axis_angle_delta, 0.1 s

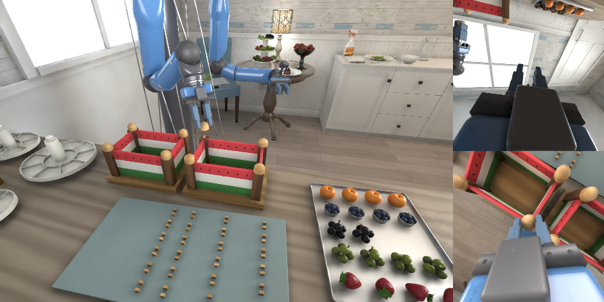R 340 -305 198, 34 -18 -92, -48 -88 0, 30. L 452 130 202, 54 -84 0, 84 54 0, 24. Base. Camera 768 -806 539, -46 68 -57, 83 55 -1

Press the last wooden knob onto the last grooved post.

right position: -0.7 0.6 -0.4; rotation: 0.00 0.00 -1.00 9.0; gripper: 0.0
left position: 0.0 0.0 0.0
base: 0.0 0.0 0.0
